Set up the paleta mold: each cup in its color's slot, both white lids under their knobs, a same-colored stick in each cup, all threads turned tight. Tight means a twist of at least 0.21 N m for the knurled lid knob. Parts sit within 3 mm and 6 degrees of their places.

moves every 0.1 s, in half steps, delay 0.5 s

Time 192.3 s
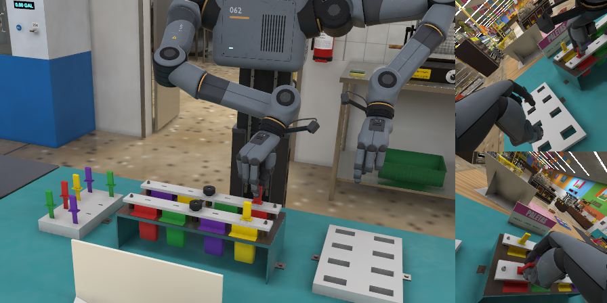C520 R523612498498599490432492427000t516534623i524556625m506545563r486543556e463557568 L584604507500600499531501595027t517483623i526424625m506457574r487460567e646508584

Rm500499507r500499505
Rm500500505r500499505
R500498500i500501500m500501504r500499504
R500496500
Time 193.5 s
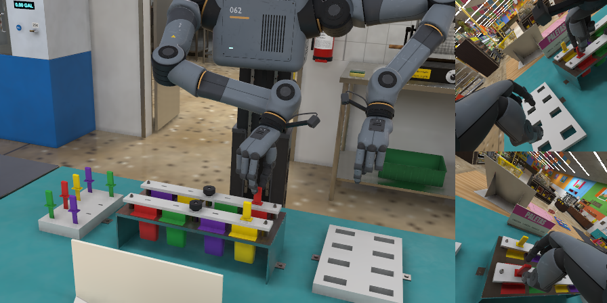C520 R521605498498599490432491427010t517528623i525564625m506544575r487540567e460555568 L584604507500600499531501595027t517483623i526424625m506457574r487460567e646508584

R391508509e418492542
R394510509503500500500e423490545
R395512511503500500500e430488547
R394514509503500500500e435486550
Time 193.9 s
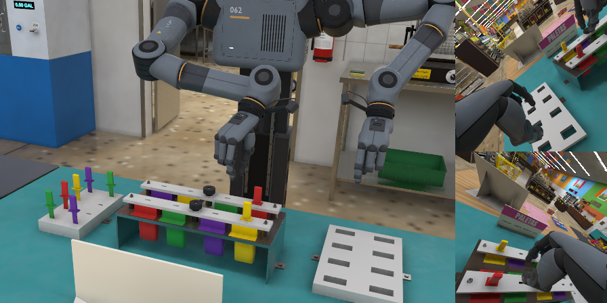C520 R504601499498600491432492427010t517528623i525564625m506544575r487540567e444553571 L584604507500600499531501595027t517483623i526424625m506457574r487460567e646508584

R394516509503500500500e439484552
R394514509503500500500e444482551
R394514509503502500500e449480552
R394514509504502499500e455480552
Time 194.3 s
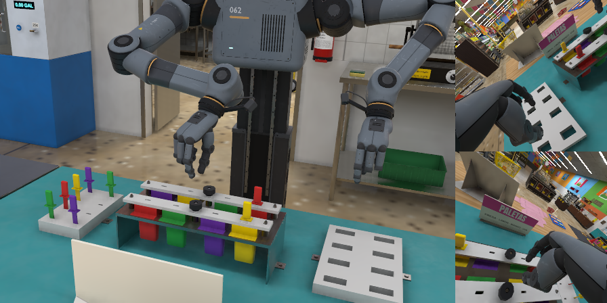C520 R481603501499600493432494427010t517528623i525564625m506544575r487540567e427551581 L584604507500600499531501595027t517483623i526424625m506457574r487460567e646508584

R394514509e459478551
R394516509e464476548
R394516509502500499500e469476544
R398516508e475478539
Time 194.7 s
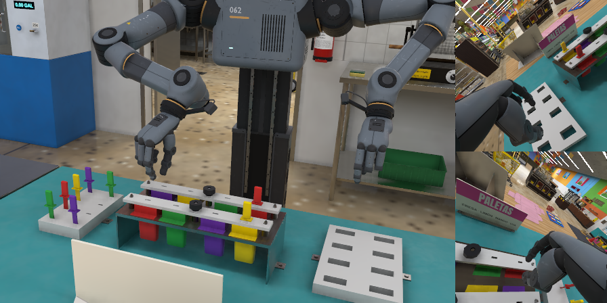C520 R458606503499600496432496427010t517528623i525564625m506544575r487540567e415547592 L584604507500600499531501595027t517483623i526424625m506457574r487460567e646508584

R404520509503500500500
R408524508
R423528507
R441530507500500500500
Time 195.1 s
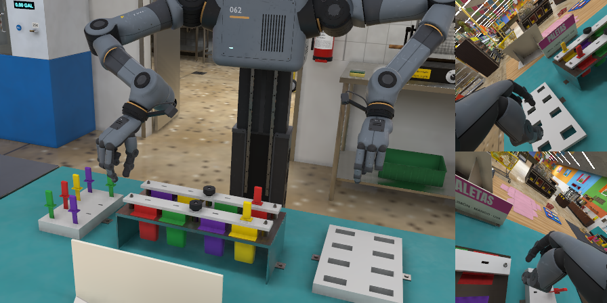C520 R435610505500600497432498427010t517528623i525564625m506544575r487540567e407542602 L584604507500600499531501595027t517483623i526424625m506457574r487460567e646508584

R465528505
R486524501
R497514500500500500500
hold
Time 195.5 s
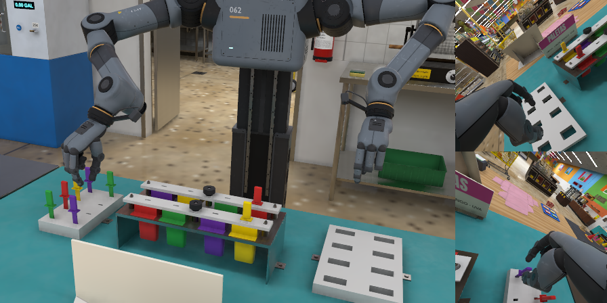C520 R416615506500600499432499427010t517528623i525564625m506544575r487540567e404540608 L584603507500600499531501595027t517483623i526424625m506457574r487460567e646508584

hold
hold
hold
R500510497
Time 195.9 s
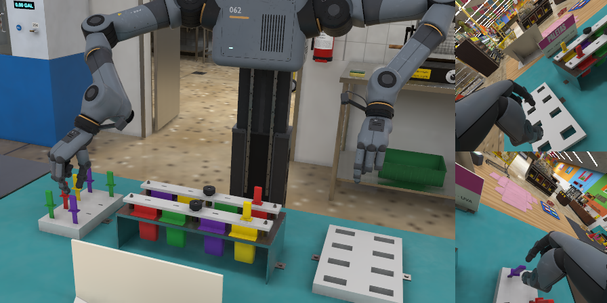C520 R411620507500600499432500427010t517528623i525564625m506544575r487540567e405542609 L584604507500600499531501595027t517483623i526424625m506457574r487460567e646508584

R502520493503500500500
R501530494
R499532496t500502500i500498500
R499528498t500504500i500496500e506508492
R500520500
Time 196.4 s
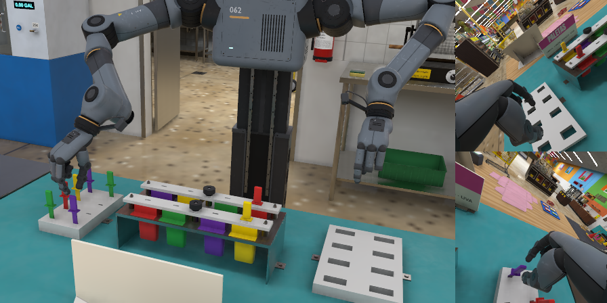C520 R411620506500600499432499427010t517528623i525564625m506544575r487540567e405542609 L584603507500600499531501595027t517483623i526424625m506457574r487460567e646508584

Rt500504500i500496500
Rt500503500i500496500
Rt500503500i500496500
Rt500503500i500496500
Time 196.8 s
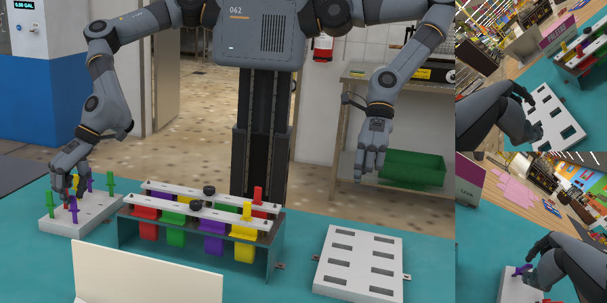C520 R411627505500600501432501427006t517531623i525562625m506544575r487540567e407545607 L584603506500600499531501595027t517483623i526424625m506457574r487460567e646508584

Rt500503500i500495500
Rt500502500
Rt501503499i500497498
Rt501507498i499494497m500500497r500500497
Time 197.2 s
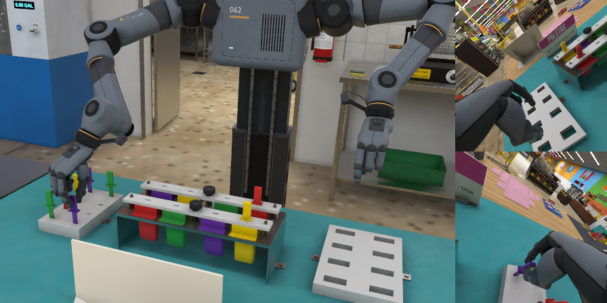C520 R412628505500600500432500427000t517534623i524558625m506544575r487540567e407546606 L584604507500600499531501595027t517483623i526424625m506457574r487460567e646508584

R500498500t501510497i499491496
R500486500m500500497r500500497
R500470500t502510497m500500497r500500497
R500450500m500500497r500500497
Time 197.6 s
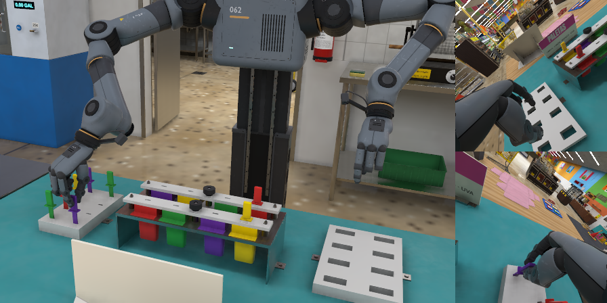C520 R412628505500600500432500427000t517535624i524555625m506544575r487540567e407546606 L584604507500600499531501595027t517483623i526424625m506457574r487460567e646508584

R502434499m500500497r500500497
R509418498i499491496m500500497r500500497
R519408495
R535406489500502500500m500500497r500501498e494460489
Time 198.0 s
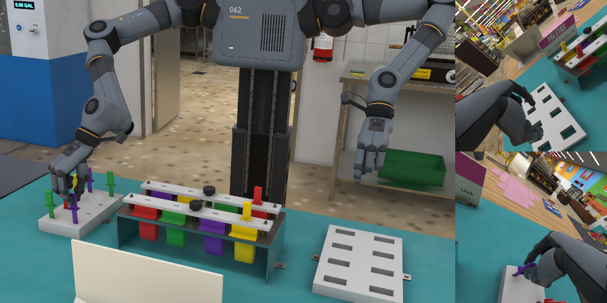C520 R411625505500600500432500427000t516537623i524555624m506544571r487540563e406544607 L584604506500600499531501595027t517483623i526424625m506457574r487460567e646508584

R553412485
R572426480
R586442476500500500500i499491497m500501498r500501499
R594456472498502501500
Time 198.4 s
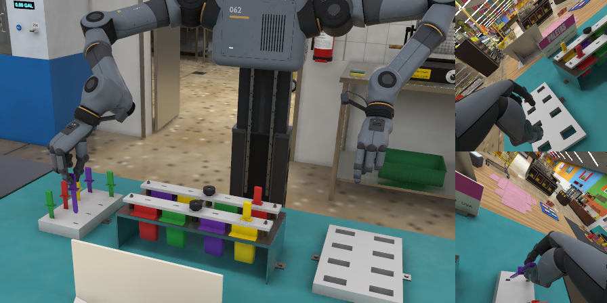C520 R413608505500600500432500427000t516537623i524555624m506544567r487540559e404537609 L584603507500600499531501595027t517483623i526424625m506457574r487460567e646508584

R598468471e530506442
R601480472497502500500
R602488470
R602492470497500500500
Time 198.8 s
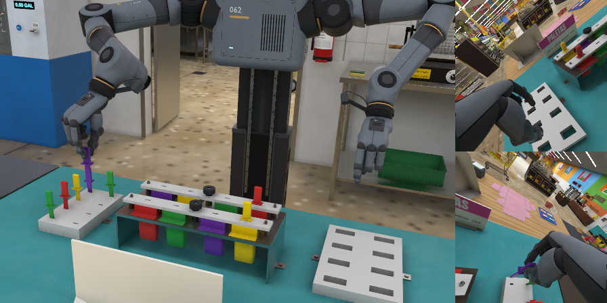C520 R430591501500600499431499428000t516537623i524555624m506545564r487542557e405533603 L584603507500600499531501595027t517483623i526424625m506457574r487460567e646508584

R602494470496500501500e556512436
R602494473
R604494472497502500500
R602498473497502500500
